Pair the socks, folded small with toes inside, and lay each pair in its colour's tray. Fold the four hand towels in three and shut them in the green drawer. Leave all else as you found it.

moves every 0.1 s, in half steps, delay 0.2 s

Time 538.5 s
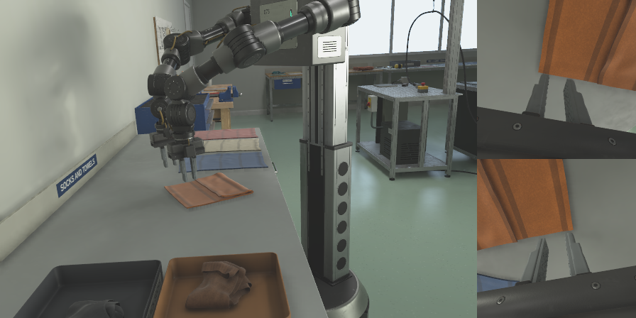C516 R430603602502600501411503454025e440500651 L453603558502600502589497546022e504501557

hold
hold
R502506501 L500504500
R500518500e500518500 L500516500e500516500
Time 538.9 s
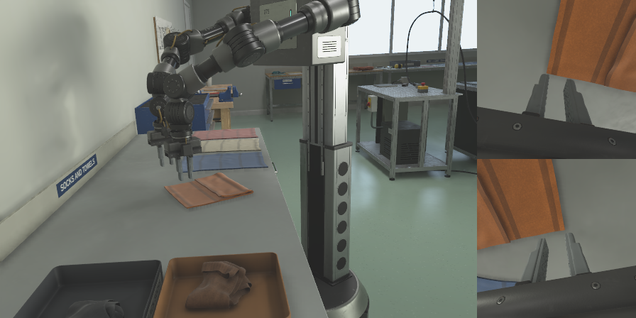C516 R429602601500600500411500454025e440499651 L451603558500600500589500546022e504500557

R500534500e500534500 L500534500e501534498
R500548500e500548500 L500550500e500548500
R500556500e503554499 L498556499e499556504
R501558498e504556498 L500558500e500558507
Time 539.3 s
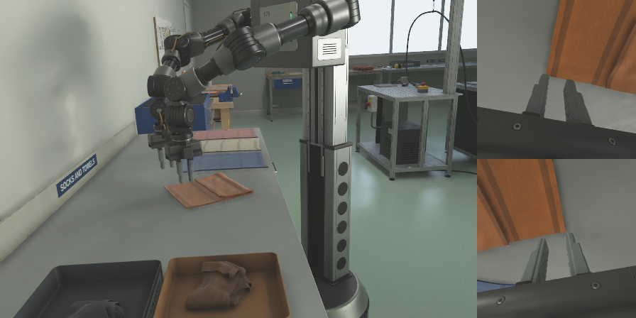C516 R429606601500600500411500454025e441503651 L451606558500600500589500546022e504504557

R500550500e503550499 L500550500e501550503
R500538500e497540501 L502538501e501540496
R500520500e493524503 L500520500e501522491
hold
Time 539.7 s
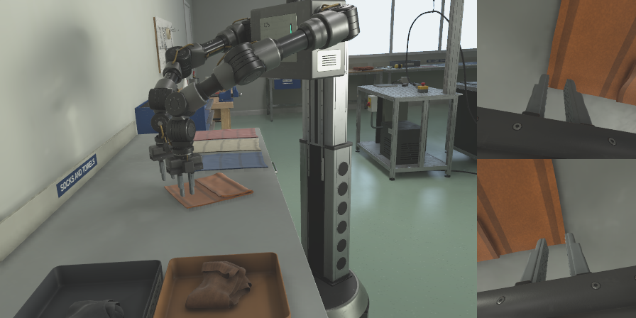C516 R429617601500600500411500454025e441514650 L451618558500600500589500546022e504515558

hold
hold
hold
hold
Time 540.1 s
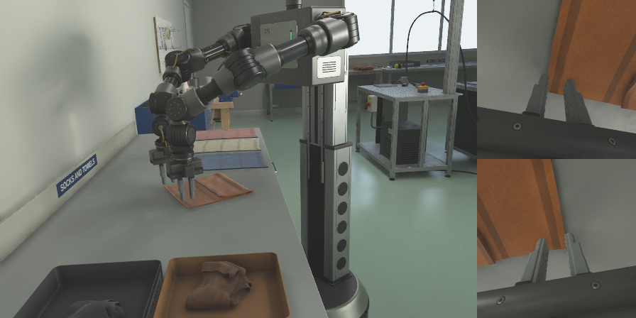C516 R428620601500600500411500454025e440517651 L451620557500600500589500546022e504518556

R506510502500500500503 L506510502500500500505
R511520502498498499505 L512518503500498500508
R515526503 L517522504
R512522503 L514520504
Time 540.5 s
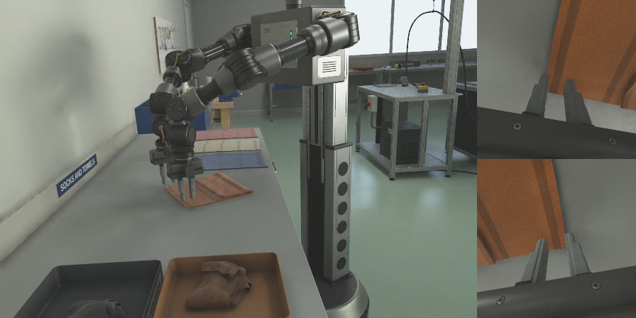C516 R429620601500600500411500454025e441517651 L451621558500600500589500546022e504518556

R508514503 L509514504
hold
hold
hold
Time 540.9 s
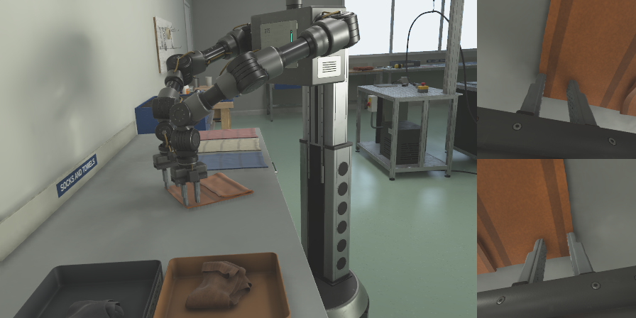C516 R431625602500600500412500453030e441520651 L454625558500600500588500547030e505520555

R500502500 L501502498
R500504500 L501504498
R501506498 L500506500
R500506500 L500506500
hold
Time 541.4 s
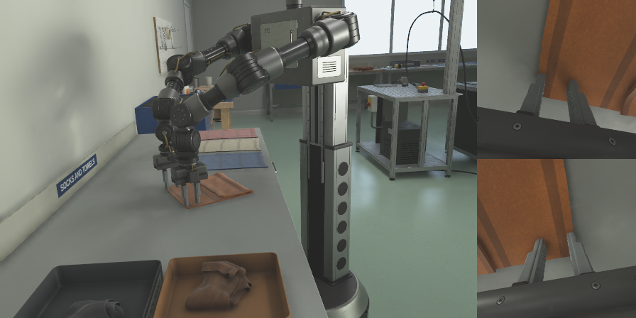C516 R431625602500600500412500453030e441520651 L454625558500600500588500547030e505521555

hold
R500506500 L500506500
hold
R502506501500500500494 L502506501500500500494
R506506502 L505506503
R508506503501500498490 L507506504500500500490
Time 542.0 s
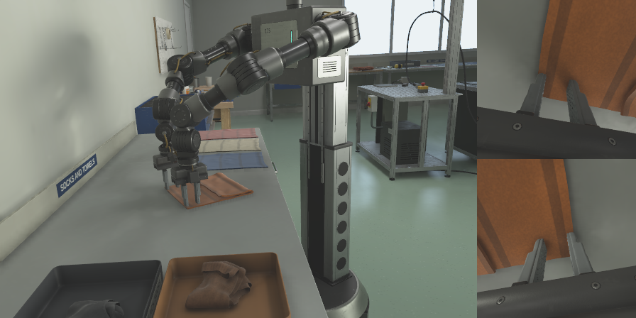C516 R431625602500600500412500453030e442521651 L454625558500600500588500547030e505521556

R508506503 L509506504
R508506505500500500490 L509506504500500500490
R512506508500500500490 L511506505501498498490
R510506507500500500494 L509506504500498500495
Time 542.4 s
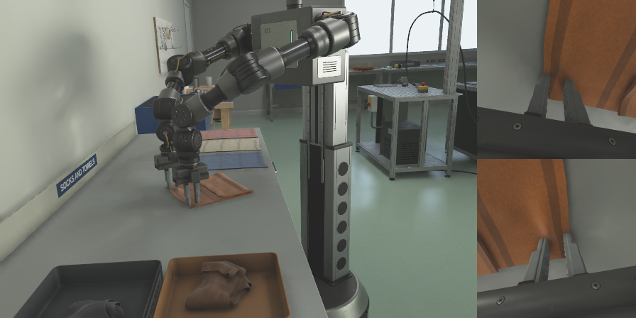C516 R432625602500600500412500453020e441521651 L455625559500600500588500547020e506521554

R507506504501500498495 L507506504500500500495
hold
R502508501
L503506499501500498500
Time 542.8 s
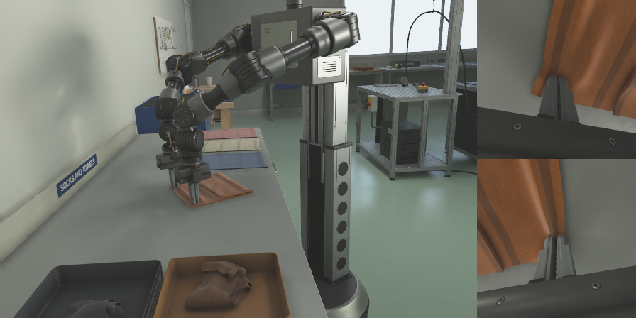C516 R434625603500600499412500453004e440521653 L457625560499600500588501547001e507520552

hold
hold
hold
hold
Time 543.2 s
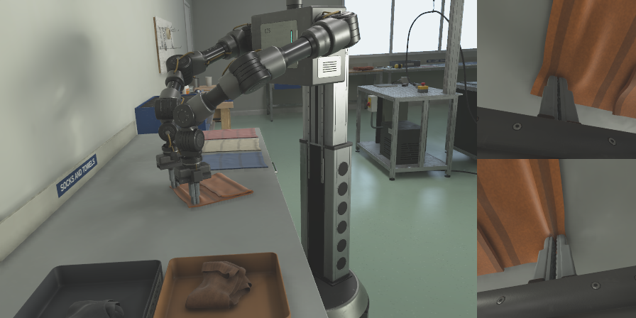C516 R434625603500600500412500453004e441521653 L457625560499600500588500547001e507520552

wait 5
L499496497
L499492497499500497519
hold
L498498499
hold
L498500499500500500520
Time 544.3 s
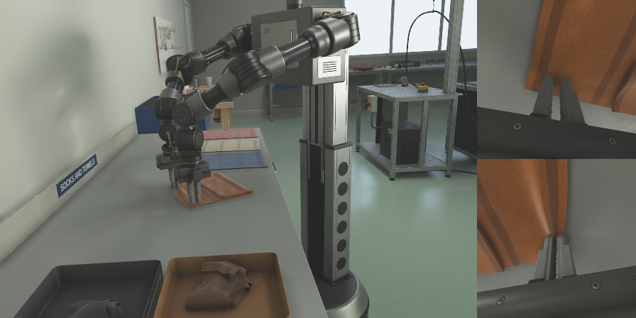C516 R434625603500600500412500453004e441521653 L457624560500600500588500547011e506520552

hold
hold
hold
L500502500
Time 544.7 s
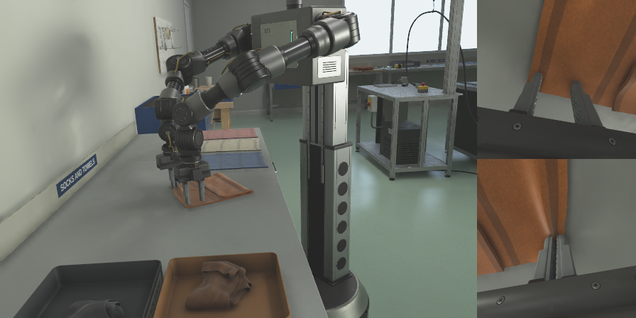C516 R434625603500600500412500453004e441521653 L457624559501600500588500547040e506520552

L500506500
L500510500
L500510500
hold
hold
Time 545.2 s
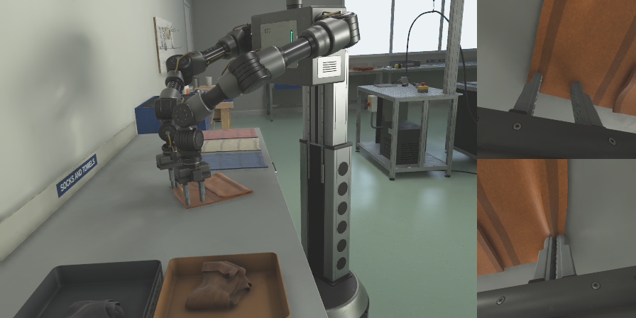C516 R434625603500600500412500453004e441521653 L457625559501600500588500547040e506520553

hold
L500506500
hold
hold
L500508500
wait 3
L500508500500500500493
L503508502
L507506504500500500490
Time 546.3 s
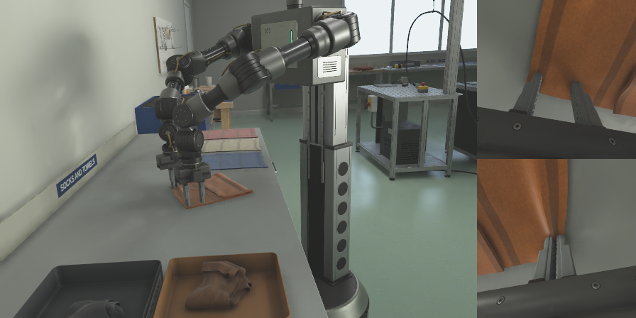C516 R434625603500600500412500453004e441521653 L457625559500600500588500547040e506521553

L508508505
L508508503501500498490
L509508504
L511508502501500498490
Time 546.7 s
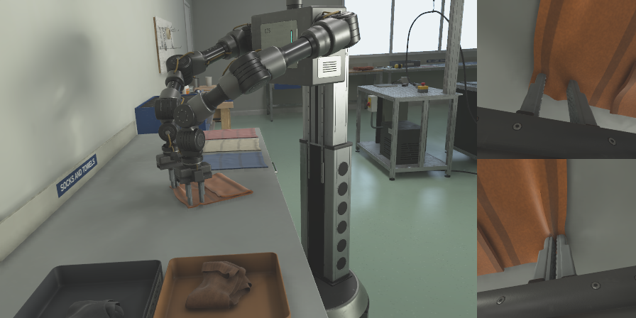C516 R434625603500600500412500453004e441521653 L458625560500600499588500547025e507520552

L516508505500500500490
L514508504500500500494
L509508504501500498494
L504508501501500498500
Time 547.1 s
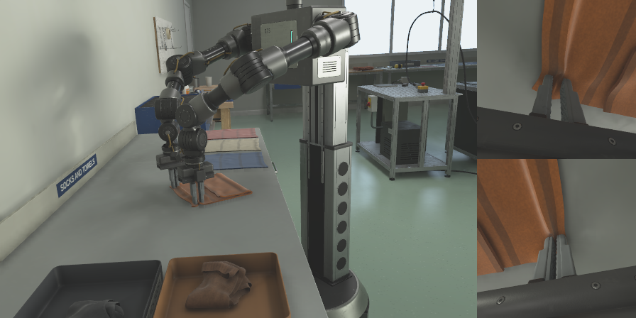C516 R434625603500600500412500453004e441521653 L460625561500600499588500547008e508520550

hold
hold
R508492505499498502500 L509494504499500502500
R515476510499498504500 L514482507498500503500
R518466512498500506500 L516474508497500505500
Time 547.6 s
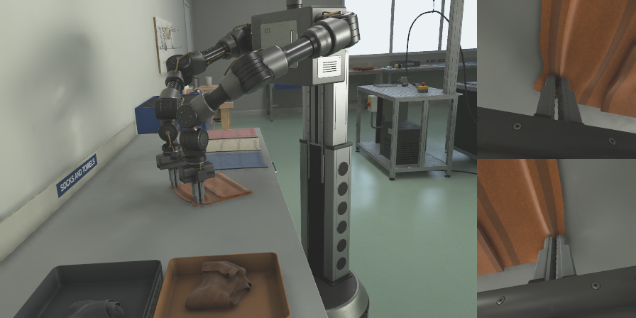C516 R434625603500600500412500453004e441521653 L460625561500600500588500547006e508520549

R521464512498500506500 L518472509
R524468514497500505500 L519472510498500506500
R523472515496500507500 L521476512498500506500
R526474515495500508500 L523478513496500509500
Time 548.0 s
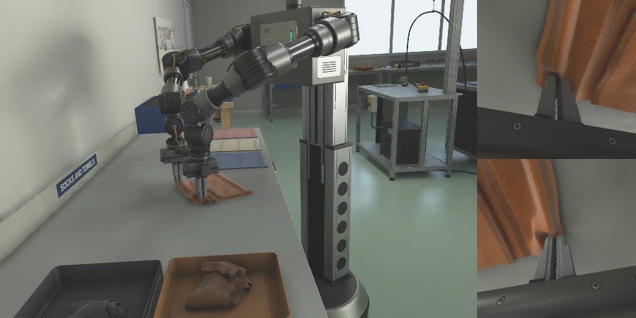C516 R437620605497600498412496453004e436517657 L463621563497600498588503547005e511517543

R527476513494500513500 L521480512492500512500
R529476514494500513500 L523480513491500513500
R529478517493500514500 L526482515493500514500
R533480519493500514500 L529482514493500514500
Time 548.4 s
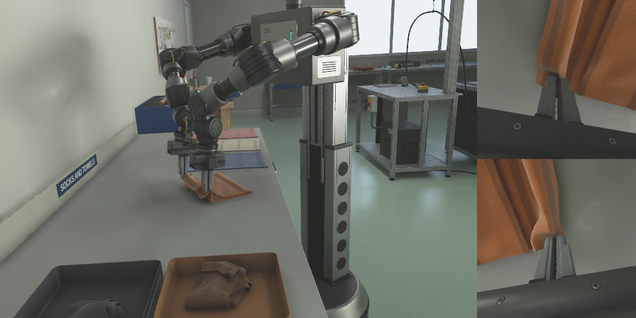C516 R442614608490599495412489453004e433513661 L467616565490599495588511547005e514514537

R535484520493500514500e501492496 L529486514494500513500
R534488518493500514500 L529490514494500513500
R532492516493498514500 L528494516493500514500e504502498
R534498518492500516500 L528498516490500515500e499504502
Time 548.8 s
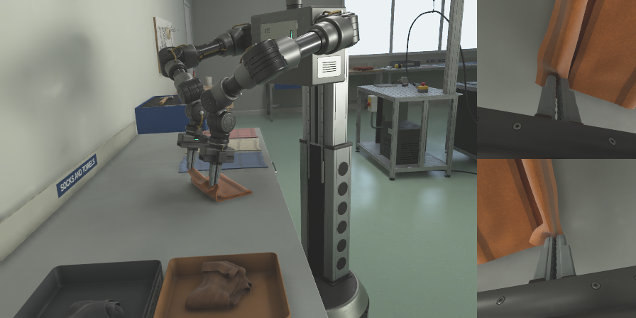C516 R449610611480597489414477454004e432512662 L473612568480598490586522546005e517512533

R533506519491500518500 L526504515489500517500e498514506
R535512520491500518500 L528510516490500519500e501524506
R536518519491500518500e537520450 L529514514490500519500
R534520518490500519500e548512434 L527516513490500519500
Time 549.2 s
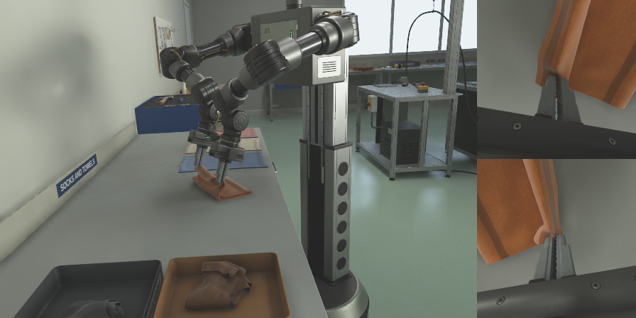C516 R456609615469594483418465456004e435513658 L478612571470594484583534544005e518514533

R531520515491500521500e558514426 L526516512491500518500
R526522515492500516500e562514431 L523516513492500516500
R527524513494500513500e565516435 L521518512491500513500
R522524514495500511500e566518443 L518518512492500512500
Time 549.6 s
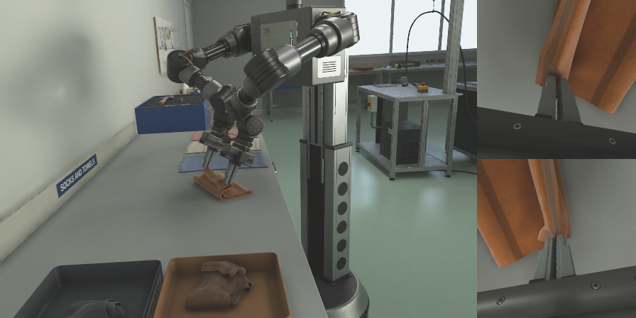C516 R462613619457587477423451458004e443517647 L484615574457588478577548541005e518520535

R522526514495500511500e564530454 L518520509493500510500
R519526510495500511500e564534461 L518522509493500510500
R519526508495500511500e563532462 L514520507493500510500
R509518504e543518475 L509514504
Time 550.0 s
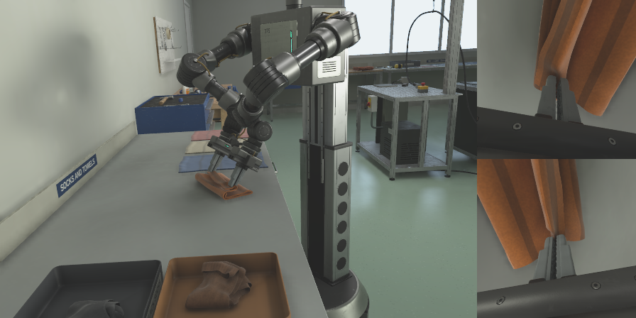C516 R467618621450582473428443461004e456521635 L488619576450583474573556539005e518527540

hold
hold
hold
L499500502
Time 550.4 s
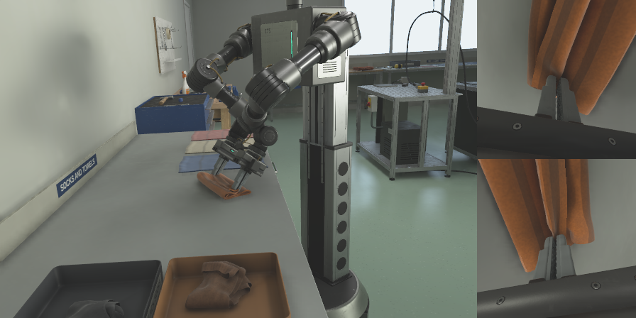C516 R470622622446579471431439462004e465525630 L490621577446579471570561537005e518532542

hold
R502500501500500500505 L502500501500500500504
R502498501502500497500 L502500501502500497500
R503496502503502492509 L502498501504500493509
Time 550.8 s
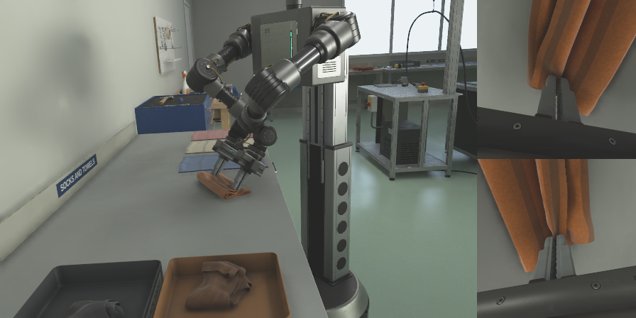C516 R470622622446579471431439462004e465525630 L490621577447579471570561537005e518532542

R505494503505502489500 L502494501507500490500
R505494503505502489507 L503492502507500490506
R506490502506500487500 L505490503507500490500
R509486504506500487505 L507488504508500488505
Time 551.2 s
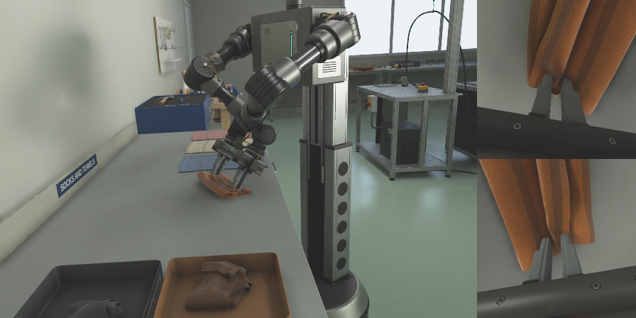C516 R470621623449582473428443461014e462523632 L490621577450582473573557539014e518530541

R515484510508498481500e449474534 L513484506511500483500
R522480517509498472505e430478559 L523480508517502478506
R525474524509498468500e423474569 L532474509521502475500
R527470528509498468503e430470566 L538470511522504474503
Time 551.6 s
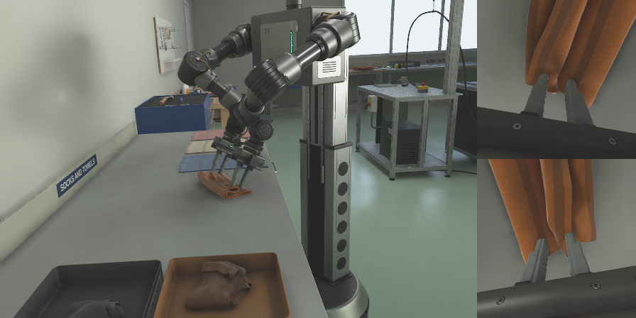C516 R472618624458588477423452459025e455518635 L492619578457588478577548542024e518526538

R525468528508496469500e434478574 L542468506523502477500
R517468528505498470503e432490592 L542468499522502478503
R510468533505498470500e439488596 L542468494522502478500
R505466537505498470504e446478594 L540466490522502478504
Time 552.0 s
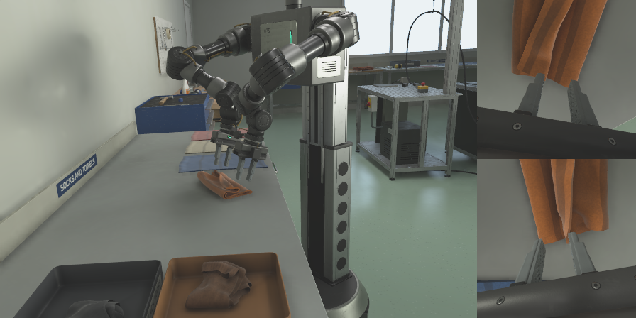C516 R477613629478596482415472455033e441513649 L499613580473596492584528546033e523518529

R500466536505498470500e450472594 L542466487520502480500
R499468535506500473500e459476588 L540468486519500482500
R499478523504500483500 L528480490513500487500
R501492510
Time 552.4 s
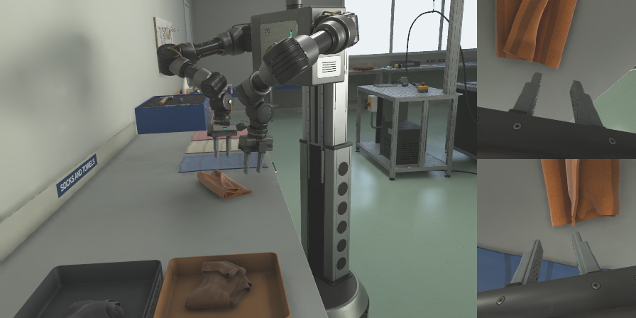C516 R478606636499599486412492453040e429509668 L507606578487599507588508547040e532511520

hold
hold
L500500500
hold
